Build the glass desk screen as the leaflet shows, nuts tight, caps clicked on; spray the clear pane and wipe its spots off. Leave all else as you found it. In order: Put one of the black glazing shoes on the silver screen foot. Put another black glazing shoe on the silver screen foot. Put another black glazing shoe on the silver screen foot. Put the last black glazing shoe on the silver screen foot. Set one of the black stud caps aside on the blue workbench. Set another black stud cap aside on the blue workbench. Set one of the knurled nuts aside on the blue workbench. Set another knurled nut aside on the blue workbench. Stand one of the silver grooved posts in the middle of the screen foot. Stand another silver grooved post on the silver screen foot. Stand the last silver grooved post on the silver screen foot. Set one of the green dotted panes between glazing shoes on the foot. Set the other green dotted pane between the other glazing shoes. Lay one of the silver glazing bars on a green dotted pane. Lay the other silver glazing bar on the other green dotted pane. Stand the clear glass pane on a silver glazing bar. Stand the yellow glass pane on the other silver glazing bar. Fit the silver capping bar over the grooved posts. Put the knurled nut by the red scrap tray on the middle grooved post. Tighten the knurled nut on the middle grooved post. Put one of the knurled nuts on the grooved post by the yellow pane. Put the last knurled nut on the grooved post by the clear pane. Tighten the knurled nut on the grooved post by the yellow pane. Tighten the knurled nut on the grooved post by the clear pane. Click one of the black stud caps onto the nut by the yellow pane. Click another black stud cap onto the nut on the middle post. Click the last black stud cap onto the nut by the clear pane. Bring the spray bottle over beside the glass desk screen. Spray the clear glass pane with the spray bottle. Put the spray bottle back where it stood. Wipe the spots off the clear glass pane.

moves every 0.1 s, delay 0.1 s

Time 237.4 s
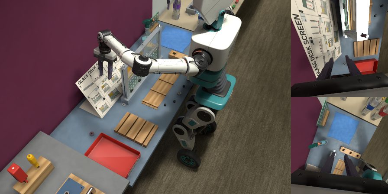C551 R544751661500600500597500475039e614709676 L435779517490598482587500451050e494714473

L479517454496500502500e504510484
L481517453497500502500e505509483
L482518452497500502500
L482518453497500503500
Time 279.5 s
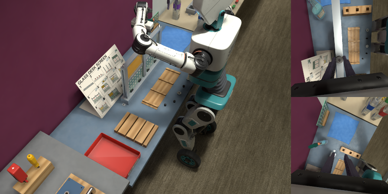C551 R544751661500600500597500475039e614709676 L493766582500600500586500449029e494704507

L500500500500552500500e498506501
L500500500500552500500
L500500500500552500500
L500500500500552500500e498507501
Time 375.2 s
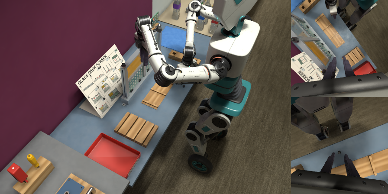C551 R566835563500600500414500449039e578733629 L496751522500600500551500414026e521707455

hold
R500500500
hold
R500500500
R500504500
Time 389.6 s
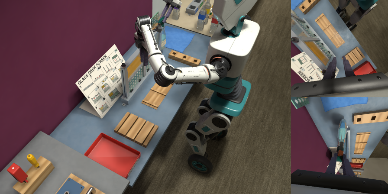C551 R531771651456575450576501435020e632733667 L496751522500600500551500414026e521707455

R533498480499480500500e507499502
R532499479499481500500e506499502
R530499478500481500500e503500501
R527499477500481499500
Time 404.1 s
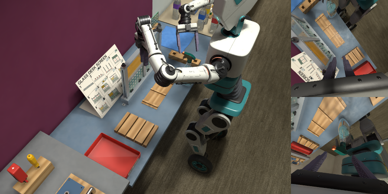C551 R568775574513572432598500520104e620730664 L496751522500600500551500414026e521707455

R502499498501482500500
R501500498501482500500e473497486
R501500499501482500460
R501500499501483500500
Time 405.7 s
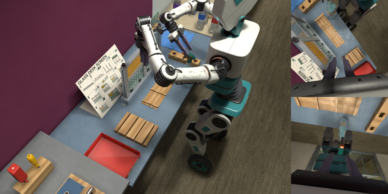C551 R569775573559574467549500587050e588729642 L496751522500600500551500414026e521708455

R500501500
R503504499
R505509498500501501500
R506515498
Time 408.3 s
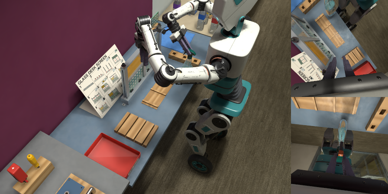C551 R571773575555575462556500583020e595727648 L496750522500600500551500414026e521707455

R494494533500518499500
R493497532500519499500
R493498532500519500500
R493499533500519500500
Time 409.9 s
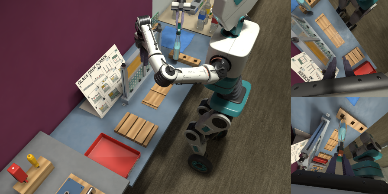C551 R554771632489575435598500482020e636729668 L496751522500600500551500414026e521708455

R476498525500519501500
R474499524500519501500e502496500
R472499522500519500500
R469498521500518500500
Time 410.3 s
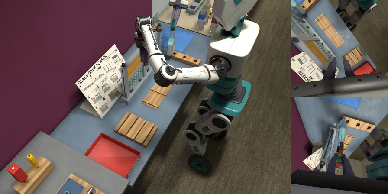C551 R545770642472575440591500458020e637729668 L496750522500600500551500414026e521708455

R467498520500519500500
R467498520500519501500
R467498519500519501500
R467498520500519501500
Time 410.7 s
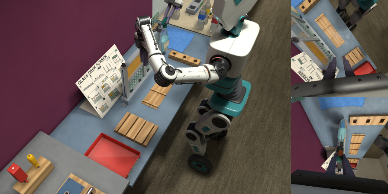C551 R529770652455575451573500432020e631728667 L496751522500600500551500414026e521708455

R467498520500519500500
R467498520500519500500
R467498520501519501500
R468497521501520501500e485492495
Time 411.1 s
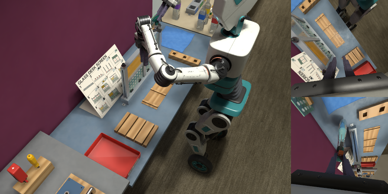C551 R514770661443575466551499414020e624727665 L496751522500600500551500414026e521708455

R469497521500520501500e483491494
R471501520500518501500
R480516514501512500500
R491530507501506500500
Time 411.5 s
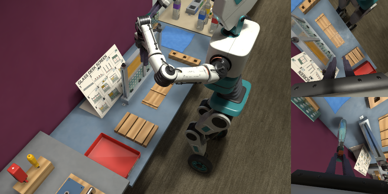C551 R501771670436575483526500403020e617725662 L496751522500600500551500414026e521707455

R499529503
R501519500
R501508499
hold
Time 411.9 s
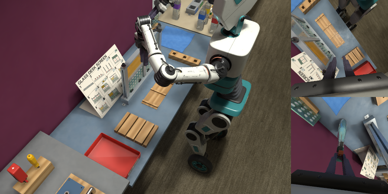C551 R500783671435575485523500403020e616729662 L496751522500600500551500414026e521707455

hold
hold
hold
R500500500
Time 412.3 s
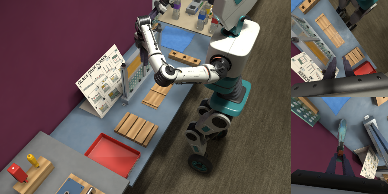C551 R500783671435575485523500403020e616729662 L496751522500600500551500414026e521707455

R500503500
R501505500
R501504500
hold
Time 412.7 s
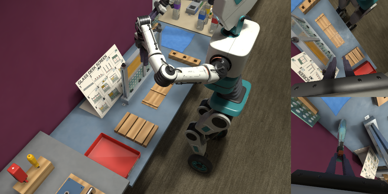C551 R500784671435575485523500403020e616730662 L496751522500600500551500414026e521707455

R500500500
hold
hold
R500501499500500500526
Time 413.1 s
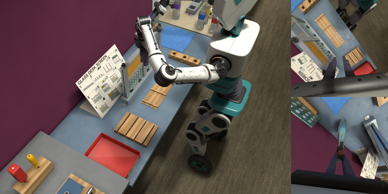C551 R500785671435575485523500403020e616730662 L496751522500600500551500414026e521707455

hold
hold
hold
hold
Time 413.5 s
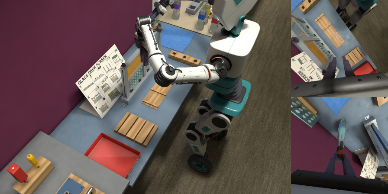C551 R500785671435575485523500403044e616730662 L496751522500600500551500414026e521707455

hold
R500497501
R500491501
R501478500
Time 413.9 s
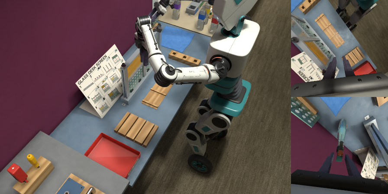C551 R500784671435575485523500403046e616730662 L496751522500600500551500414026e521707455

R502465500
R512466507500502496534
R530481516501503489500
R543499524502504484500
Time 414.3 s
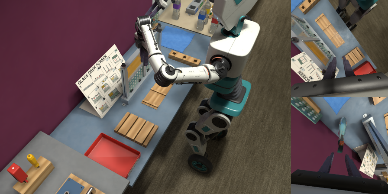C551 R504771673438578486521499402046e619723663 L496751522500600500551500414026e521707455

R548513526502505483500e513487502
R549522526502505482500e510493502
R550523526502505482500e508497502
R550524526502505482500
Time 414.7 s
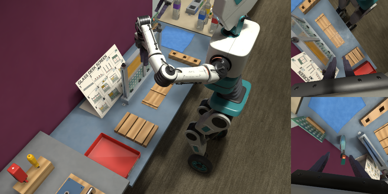C551 R525777684459591493514498401080e623720664 L496751522500600500551500414026e521707455

R549525525502505482500
R547527524502505483500
R544531523502504484500
R540537521502504485500
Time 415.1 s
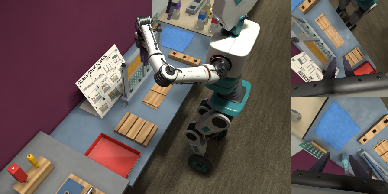C551 R546788695483599498505498400080e625721665 L496751522500600500551500414026e521707455

R533542517502503488500
R523547512501502491500
R513552507501502495500
R505552503
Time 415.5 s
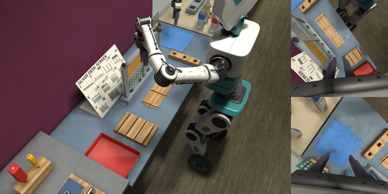C551 R558805701498600499501499400080e624727665 L496750522500600500551500414026e521707455

R501548501
R500539500
R500526499
R499513500
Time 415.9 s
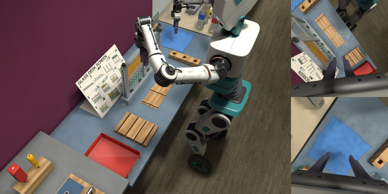C551 R559826702500600500501500400080e621736664 L496751522500600500551500414026e521707455

R499505500
hold
hold
hold
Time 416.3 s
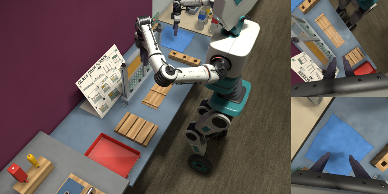C551 R559829701500600500501500400080e620738664 L496751522500600500551500414026e521707455

R500505500
R500513500
R500524500
R500531500
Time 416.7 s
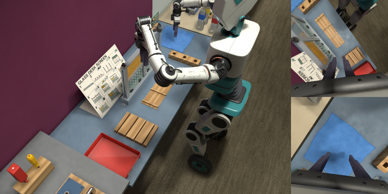C551 R559835702500600500501500400080e619742663 L496751522500600500551500414026e521707455

R500529500
R500523500
R499517500
R500512500
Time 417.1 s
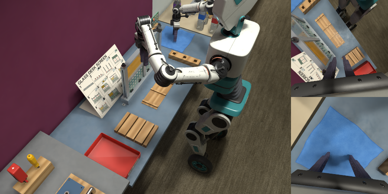C551 R559846702500600500501500400080e615748660 L496751522500600500551500414026e521707455

R500506500
hold
hold
R500502500500500499490
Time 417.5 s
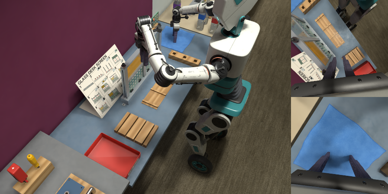C551 R559847701499600500501500400080e614749660 L496751522500600500551500414026e521707455

R500502500500500499490
R501502500500500500490
hold
R501502501500499500490
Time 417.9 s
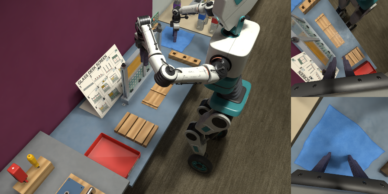C551 R559847701500600500501500400070e614749660 L496751522500600500551500414026e521707455

R501502501500500500490
R500502500500500500490
R501502500500500499490
R501502500500500499490
R501502500500500500490
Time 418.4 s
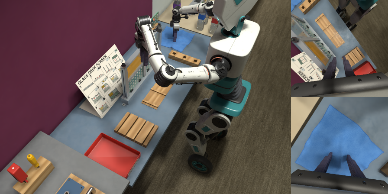C551 R559847702500600500501500400053e614749659 L496751522500600500551500414026e521707455

R501502500500500500490
R500502500500500500490
R500502500500500500490
R501502500500500500490
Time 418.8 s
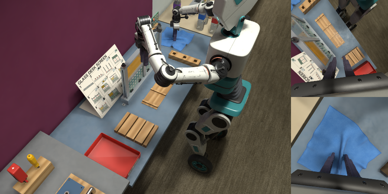C551 R559847702500600500501500400040e614749660 L496751522500600500551500414026e521707455

R501502500500500500490
R501502500500500499490
R501502500500500499490
R501502500500500500490
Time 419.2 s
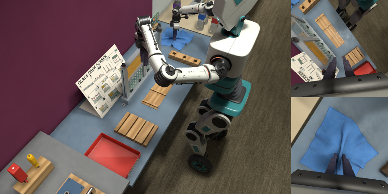C551 R559847702500600500501500400020e614749659 L496751522500600500551500414026e521707455

R501502500500500500490
R501502500500499500494
R501502500500499500495
hold
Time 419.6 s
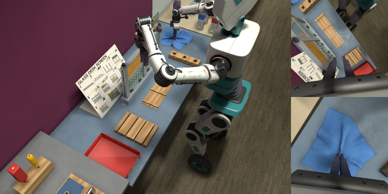C551 R559847702500600500501500400005e614749660 L496751522500600500551500414026e521707455

hold
hold
R501502500500500499490
hold
hold
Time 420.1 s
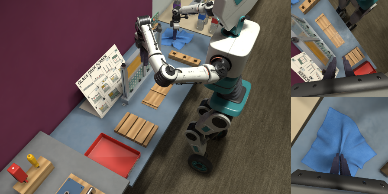C551 R559847702500600500501500400005e614749659 L496751522500600500551500414026e521707455

hold
hold
hold
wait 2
R501495500
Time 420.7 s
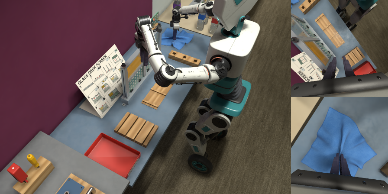C551 R559847702500600500501500400005e614749659 L496751522500600500551500414026e521707455

R501487500
R500473500e508479507
R500460499e511472509
R500451500e513471508
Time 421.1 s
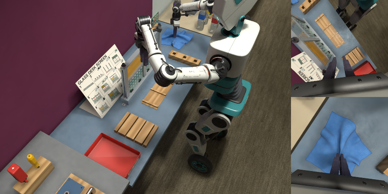C551 R559836702500600501501501400005e618741663 L496751522500600500551500414026e521707455

R501448500499500500500e513472507
R500446499
R500448495499501501500
R500455483501502503500
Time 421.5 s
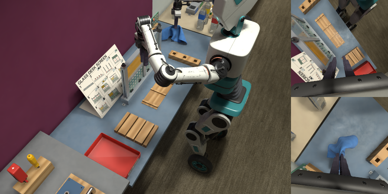C551 R559813701499600500501500400005e624729665 L496751522500600500551500414026e521707455

R501464469502504506500
R501478457502505510500
R501490450502506512500
R501496447502506512500
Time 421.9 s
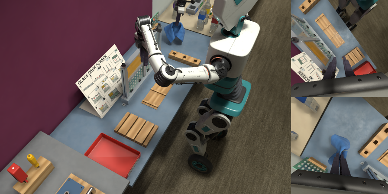C551 R560802684486599506493505400005e642723668 L496751522500600500551500414026e521707455

R500496447501506512500
R498496447502506513500
R496496447502507513500e515500499
R493496447502507513500e503498499
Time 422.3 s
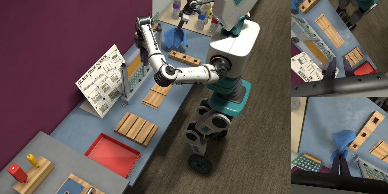C551 R559800661468594512482507402005e653724667 L496750522500600500551500414026e521707455

R491496447502506513500
R487495448503506513500
R484495450503507513500
R480495451502507513500
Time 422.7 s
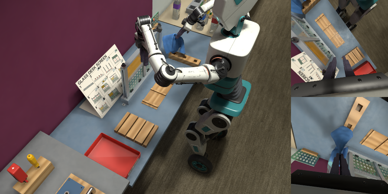C551 R553798638452585521472507404005e645724668 L496750522500600500551500414026e521708455

R477495452502507513500e441498493
R475494454503507512500e431499486
R473494455503507512500e427505477
R471495455502507513500e429510470
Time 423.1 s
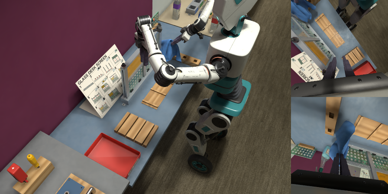C551 R544796620441576529463506407005e624723665 L496750522500600500551500414026e521707455

R471494456502506513500e433514461
R474494458503506512500e441513460
R478495463503505511500e450506456
R484496473502503508500e466496464
